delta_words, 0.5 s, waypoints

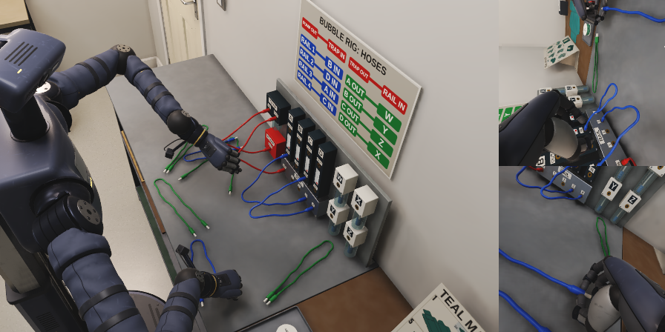R -69 1132 626, -7 99 13, 90 0 44, 1, tips 18 35 106, 19 56 108, 7 46 63, -10 42 56, -22 42 51. L -42 972 969, 66 68 32, -43 0 90, 11, tips 15 -28 124, 15 -66 125, 6 -43 74, -10 -40 66, -22 -39 60. Base. Camera 1157, 0 71 71, 100 0 0

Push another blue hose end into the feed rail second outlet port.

R right 4 up 56 away 6 ccw 4 close 1t502516492i503486491m500500500r500500500l501500500 L right 0 open 1t500500500i500500500m500500500l500500500
